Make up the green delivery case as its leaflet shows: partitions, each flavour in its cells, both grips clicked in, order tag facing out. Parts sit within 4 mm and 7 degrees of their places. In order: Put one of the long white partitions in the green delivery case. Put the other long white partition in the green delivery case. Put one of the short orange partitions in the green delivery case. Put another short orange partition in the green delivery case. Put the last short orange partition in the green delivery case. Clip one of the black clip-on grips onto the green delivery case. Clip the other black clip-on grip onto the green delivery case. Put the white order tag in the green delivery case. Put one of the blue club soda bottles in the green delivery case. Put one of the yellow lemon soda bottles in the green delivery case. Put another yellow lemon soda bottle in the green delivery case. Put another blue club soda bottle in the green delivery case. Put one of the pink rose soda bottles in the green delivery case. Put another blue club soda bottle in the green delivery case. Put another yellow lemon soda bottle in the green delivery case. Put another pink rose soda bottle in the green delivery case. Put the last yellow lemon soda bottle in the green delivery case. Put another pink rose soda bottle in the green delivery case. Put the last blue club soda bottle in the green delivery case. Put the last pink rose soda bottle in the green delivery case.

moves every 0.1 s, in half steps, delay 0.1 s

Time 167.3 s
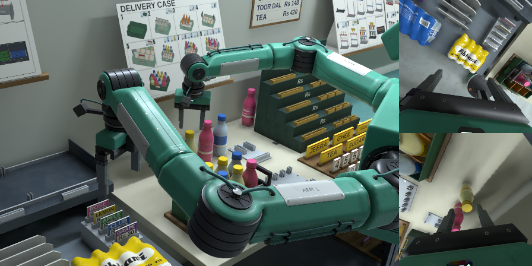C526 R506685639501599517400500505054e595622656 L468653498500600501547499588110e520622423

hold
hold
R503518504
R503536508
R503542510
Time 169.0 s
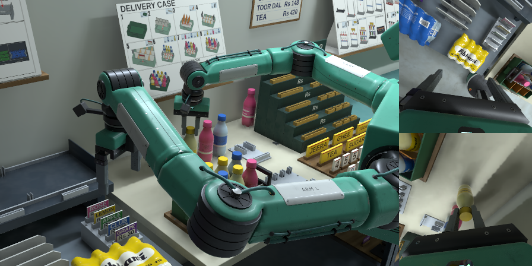C526 R507686639501598517400500505029e596623657 L468653498500600501547499588110e520622423

R527408449500496500500
R529408441500496500500
R530412435500494500500e500454486
R530416431500492500500e500456484
R531424422500492500500e495458479
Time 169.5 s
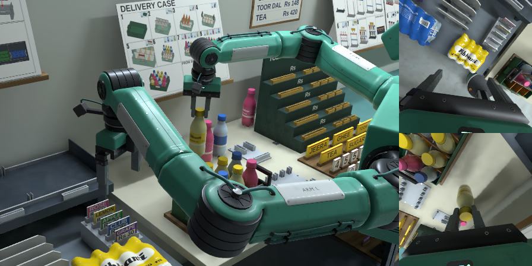C526 R515661620499598518400499499029e598610655 L468653498500600501547499588110e520622423

R531432414500492500500e490462473
R530444408500490500500e485468470
R532456404500490500500e481474467
R531466398500490500500e476476461
R531474396500490500500e473480458
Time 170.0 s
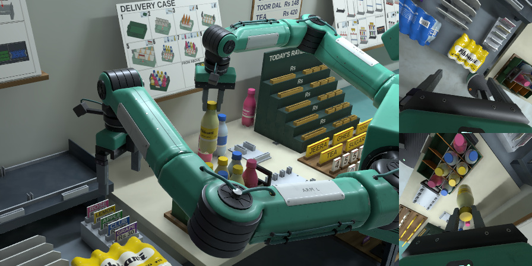C526 R521650597498598518400499491029e594601647 L468653498500600501547499588110e520622423

R531480396500490500500e471484456
R533488396500492500500e468486450
R532496394498492500500e468490448
R531508396498492500500e466496447
R524526403500492500500e463506445
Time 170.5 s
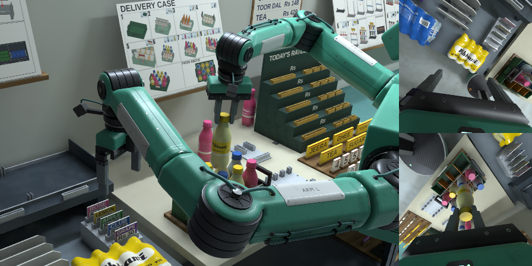C526 R529649569496598517401499483029e586597634 L468653497500600501547499588110e520622423

R515544413500494500500e461516445
R506562432500496500500e463530455
R499570454e469536466
R498566476500498500500e477536481
R498546490e487526492
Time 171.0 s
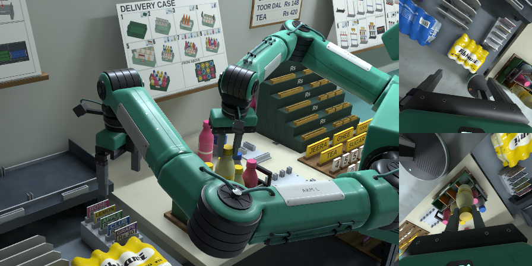C526 R529665552496598517402499479029e577604623 L468653497500600501547499588110e520622423

R502522498
R504504499
hold
hold
R504508501498500500500
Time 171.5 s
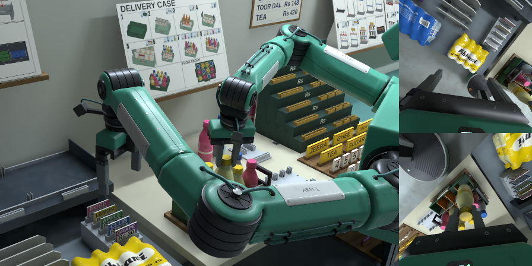C526 R529668552496598517402499479029e577606623 L468653497500600501547499588110e520622423

R506518501
R506526501
R504528499
R502536500
R502542500
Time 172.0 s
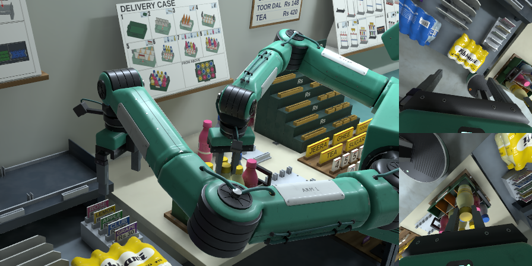C526 R529676552496599516402499479029e575610624 L468653498500600501547499588110e520622423

R504548501e491526497
R504550501e491526495
R502546500e491528495
R502540500e493524497
R502528500e496518499
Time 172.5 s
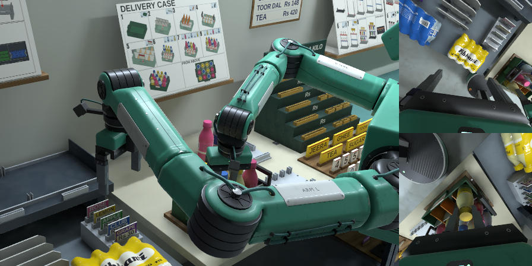C526 R529690551496599516402499479029e573617623 L468653498500600501547499588110e520622423

R504518501e495514497
Re498508498
R504500501
hold
R502496500
R502498500500500500517
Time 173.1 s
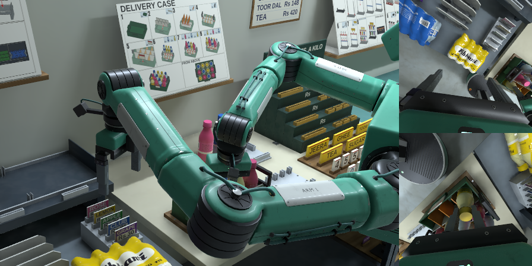C526 R529693552496599516402499479029e573619623 L468653498500600501547499588110e520622423

hold
hold
hold
R502496502
R502478502
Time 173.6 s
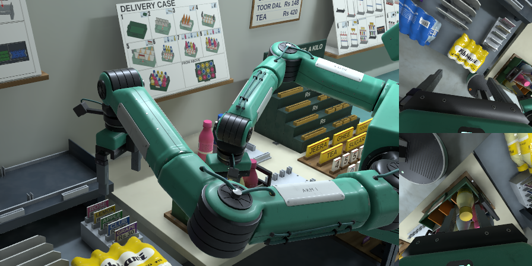C526 R529692552496599516402500479046e573619623 L468653498500600501547499588110e520622423

R503458504500500500508
R504454514
R502462526500500502500
R500478553502500502500e519484533
R498490579e528488548
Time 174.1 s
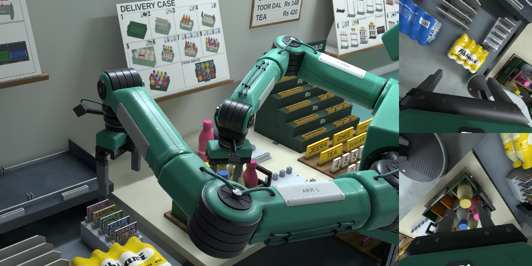C526 R529683557495598517402499479054e576613628 L468653497500600501547499588110e520622423

R495494598504500501500
R494496606504500501500
R495496610506500501500
R497496610506500501500e543496558
R495496610506500501500
